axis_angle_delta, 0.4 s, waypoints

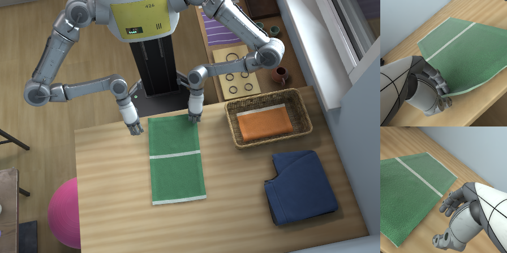R 418 -123 81, 3 6 -100, 99 11 3, 48, tips 13 19 134, 25 83 135, 7 83 135, -11 83 131. L 398 141 24, -1 -6 -100, -98 19 0, 7, tips 17 -40 134, 24 -63 134, 6 -63 135, -11 -62 131. Base. Camera 1072 62 1534, -38 4 -92, 18 98 -4

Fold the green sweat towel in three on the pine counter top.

right position: 0.0 0.0 0.0; gripper: 4.8; thumb: 0.0 0.0 0.0; index: 0.0 0.0 0.0; middle: 0.0 0.0 0.0; ring: 0.0 0.0 0.0
left position: -0.7 0.1 0.0; gripper: 1.8; thumb: 0.0 0.6 0.1; index: 0.1 -0.4 0.2; middle: 0.0 -0.3 0.1; ring: 0.0 -0.5 0.0
base: 0.0 0.0 0.0
